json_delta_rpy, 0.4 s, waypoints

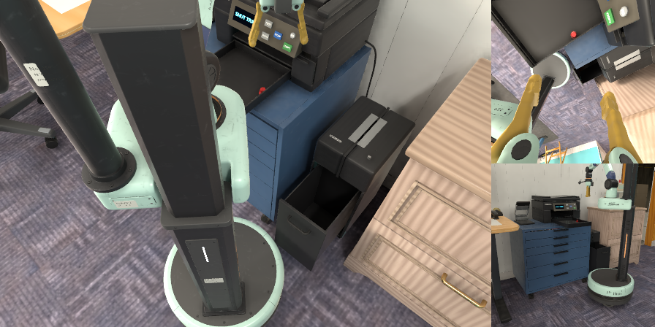R 272 -179 925, 0 0 -100, 0 -100 0, 100. Camera -398 -83 1388, 58 -1 -81, -5 -100 -2

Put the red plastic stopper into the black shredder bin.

{"arm": {"position": {"x": 21.8, "y": 7.3, "z": -13.3}, "rotation": {"roll": -0.4, "pitch": 1.4, "yaw": 9.7}, "grip": 0.60}}
